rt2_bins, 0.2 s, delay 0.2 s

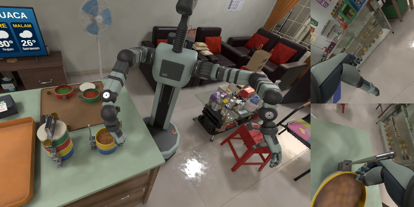R 612 -163 94, -7 -35 -94, 22 91 -35, 0, tips 15 31 104, 20 40 105, 6 43 104, -8 36 47. L 541 519 226, 5 3 -100, -76 -65 -5, 81, tips 13 10 103, 18 -89 104, 3 -89 105, -11 -90 102. Base. Camera 1041 44 810, -74 -8 -67, -24 96 15

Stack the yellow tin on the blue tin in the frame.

0 128 128 127 128 128 128 254 128 128 128 128 128 128 128 128 128 128 128 128 128 128 128 128 128 128 0 128 128 128 128 128 128 128 128 128 128 128 128 128 128 128
